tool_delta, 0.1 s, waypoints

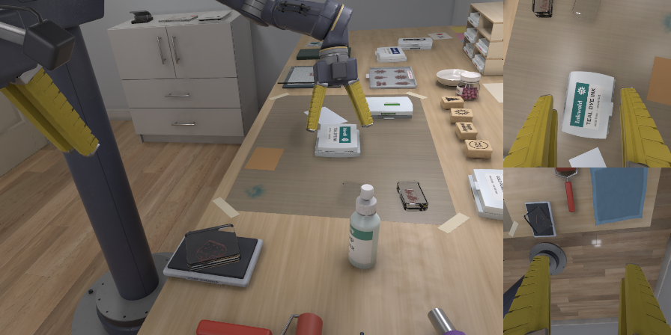R -235 183 307, 0 100 0, -42 0 -91, 110. L 162 402 815, 0 91 -42, -100 -1 -4, 101. Camera 447, -5 51 86, 99 10 0

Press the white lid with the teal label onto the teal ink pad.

R500499499 L504501502500500500499
